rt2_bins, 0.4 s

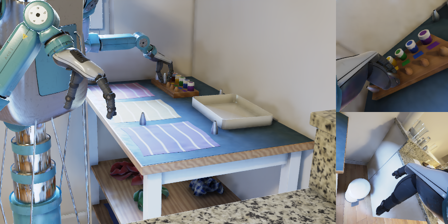R 401 -250 215, 0 0 -100, 100 0 0, 96, tips 15 -12 123, 21 106 124, 4 106 125. L 158 735 45, 5 8 -100, -55 -83 -10, 17, tips 15 -29 124, 21 -60 125, 4 -62 125. Base. Camera 928 -1029 508, -37 88 -31, 92 40 2

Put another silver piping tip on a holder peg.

0 128 128 128 128 128 128 0 128 128 128 128 128 128 128 128 128 128 128 125 128 128 128 249 128 128 128 128 128 128 128 128 128 128 128 128
